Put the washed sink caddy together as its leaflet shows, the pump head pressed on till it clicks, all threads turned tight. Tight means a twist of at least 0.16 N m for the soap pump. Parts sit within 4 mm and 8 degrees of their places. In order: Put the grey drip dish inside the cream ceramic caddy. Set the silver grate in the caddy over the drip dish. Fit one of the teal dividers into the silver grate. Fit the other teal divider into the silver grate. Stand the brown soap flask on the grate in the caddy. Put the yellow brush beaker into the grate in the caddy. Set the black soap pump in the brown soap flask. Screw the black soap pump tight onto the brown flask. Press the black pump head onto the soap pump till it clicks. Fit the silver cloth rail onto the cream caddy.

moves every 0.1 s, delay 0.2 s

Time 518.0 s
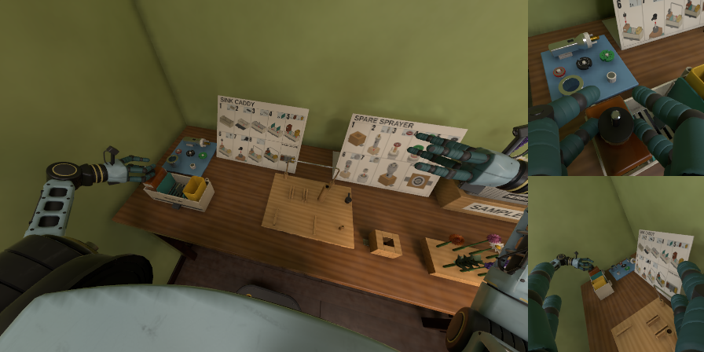C553 R589571317416507554552541575112t519434631i519566631m481566631r481434631e599607233 L390633356552557564577501437029t519523631i519477631m481477631r481523631e395598252

Lt500504500m500503498r500497498
Li500498500m500502498r500498499
Lm500501499r500499499
Lm500500499r500501500
L501498499m500499500r500502500
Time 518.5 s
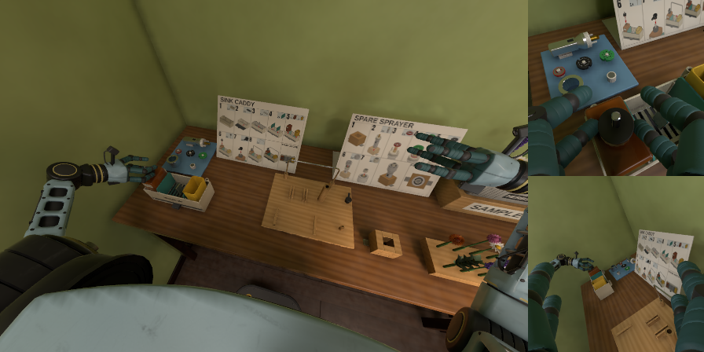C553 R589571317416507554552541575112t519434631i519566631m481566631r481434631e599607233 L390633356552557564577500437045t519531631i519470631m481476630r481524630e395598252

L501496499m500498501r500503501
L500494499m500497501r500504501
L500492498m500495501r500504501
L500490498r500504501
L501489499499500500500i500501500m500499501r500500501
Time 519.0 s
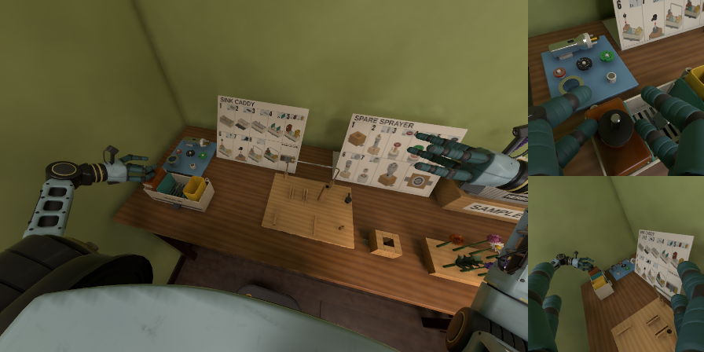C553 R589571317416507554552541575112t519434631i519566631m481566631r481434631e599607233 L390632356552557564577501437045t519531631i519470631m481473630r481528631e394598252

L501491499498500501500t500495499i500508499m500507499r500492499
L500493499497500502500t500497500i500502500m500501501r500498500
L500495499496500504500t500493499i500510498m500509499r500490498
L500496499494500505500t500500501i500498500m500498500r500503500
L501497499492500506500m500498500r500503500
